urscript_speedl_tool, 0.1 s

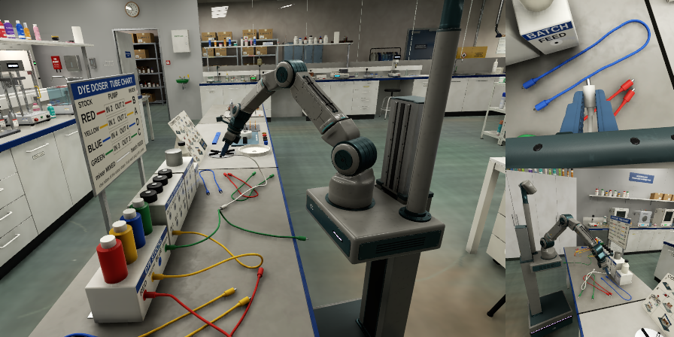R -157 441 1401, -44 89 8, 18 0 98, 14. Base. Camera 599, -1 35 94, 100 3 0

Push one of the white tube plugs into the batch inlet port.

speedl(in_tool([0.035, -0.105, 0.241, 0.18, 0.05, -0.41]), a=5)
rq_move(255)
set_base([0.000, 0.000, 0.00])
